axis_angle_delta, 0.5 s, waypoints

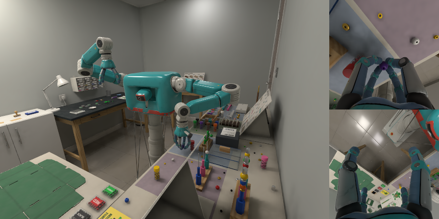R 349 -60 398, 0 0 -100, 0 100 0, 126, tips 0 -73 123, 72 0 123, 0 72 123, -72 0 123. L 297 396 42, 1 -1 -100, 99 12 1, 15, tips 0 13 122, 15 0 122, 0 -15 123, -14 0 123. Base. Camera 983 733 496, -80 -52 -29, -53 85 -5

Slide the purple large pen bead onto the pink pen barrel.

right position: 0.0 0.0 0.0
left position: 9.6 11.9 12.6; rotation: -0.01 0.02 1.00 31.0; gripper: 0.1; thumb: 0.0 -0.6 -0.3; index: -0.9 0.0 -0.5; middle: 0.0 0.8 -0.4; ring: 0.9 0.0 -0.4
base: 0.0 0.0 0.0
